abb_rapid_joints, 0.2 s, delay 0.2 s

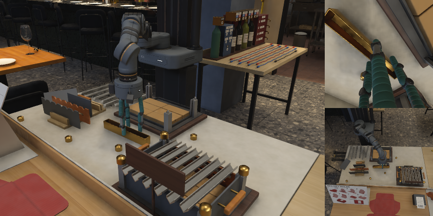R joints -8 -34 68 45 -23 79 105, 596 357 37, 0 -1 -100, -100 -7 0, 57. Torso joints 721. Base. Camera 1200 1071 544, -67 -61 -41, -67 74 0
MoveAbsJ [-8.0,-33.5,68.3,44.9,-22.8,79.2,105.4], vmax, fine, tool0;
g_MoveTo 57.0;
Set_torso [721.1];
Set_base [0.0,0.0,0.0];

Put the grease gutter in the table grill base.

MoveAbsJ [-7.7,-33.9,69.0,45.0,-22.3,78.1,105.9], vmax, fine, tool0;
Set_base [0.0,0.1,0.0];
